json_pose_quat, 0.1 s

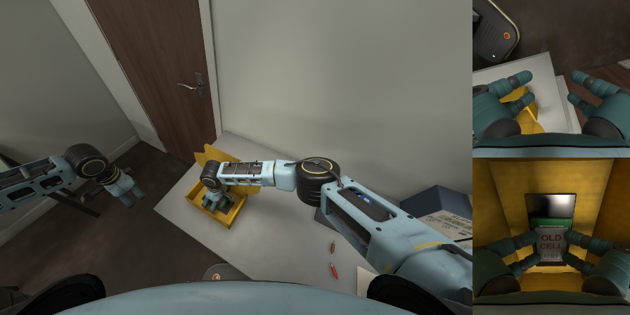R 406 81 792, 0 0 -100, -85 53 0, 31, tips 19 -23 109, 19 24 110, -19 24 110, -19 -23 109. L 375 365 924, 8 0 -100, 70 71 5, 49, tips 19 33 116, 19 -32 116, -19 -33 116, -19 33 116. Base. Head 0 52. Camera 129 3 1453, 61 0 -79, 0 -100 0
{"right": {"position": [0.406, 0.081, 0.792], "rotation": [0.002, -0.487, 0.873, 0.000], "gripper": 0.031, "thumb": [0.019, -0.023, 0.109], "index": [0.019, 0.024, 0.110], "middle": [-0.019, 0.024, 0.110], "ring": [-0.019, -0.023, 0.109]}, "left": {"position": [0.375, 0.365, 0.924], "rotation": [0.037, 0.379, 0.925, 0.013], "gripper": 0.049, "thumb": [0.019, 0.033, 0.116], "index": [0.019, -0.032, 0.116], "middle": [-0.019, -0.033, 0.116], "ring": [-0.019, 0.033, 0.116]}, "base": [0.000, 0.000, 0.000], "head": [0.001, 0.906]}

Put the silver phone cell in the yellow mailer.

{"right": {"position": [0.406, 0.081, 0.794], "gripper": 0.016, "thumb": [0.019, -0.020, 0.108], "index": [0.019, 0.018, 0.106], "middle": [-0.019, 0.020, 0.108], "ring": [-0.019, -0.019, 0.107]}, "left": {"position": [0.375, 0.365, 0.925], "thumb": [0.019, 0.034, 0.116], "index": [0.019, -0.033, 0.116], "ring": [-0.019, 0.034, 0.116]}, "head": [0.003, 0.906]}
